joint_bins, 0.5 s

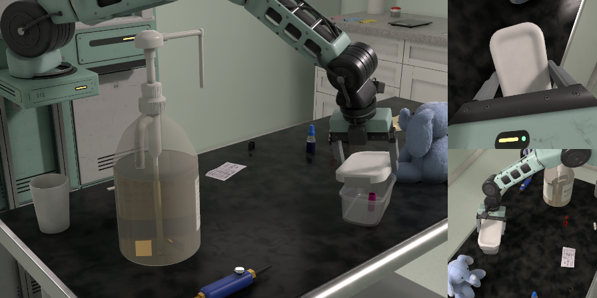R joints -37 67 -9 59 33 48 77, 775 313 1002, -1 32 -95, 90 42 14, 97. Torso joints 844. Camera 1456 -608 1458, -73 59 -35, 63 78 -1

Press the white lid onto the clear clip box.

129 135 129 125 129 123 128 204 128
